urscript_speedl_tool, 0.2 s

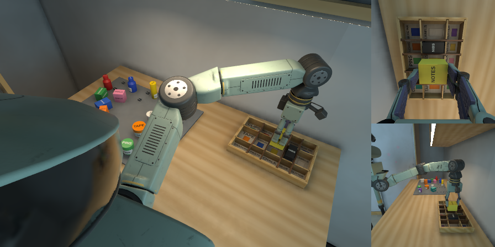R 335 561 505, 0 100 0, -56 0 -83, 60. Base. Camera 677, 0 71 70, 100 0 0

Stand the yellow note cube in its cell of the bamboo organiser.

speedl(in_tool([-0.001, -0.003, 0.007, 0.01, 0.00, -0.01]), a=5)
rq_move(146)
set_base([0.000, 0.000, 0.00])
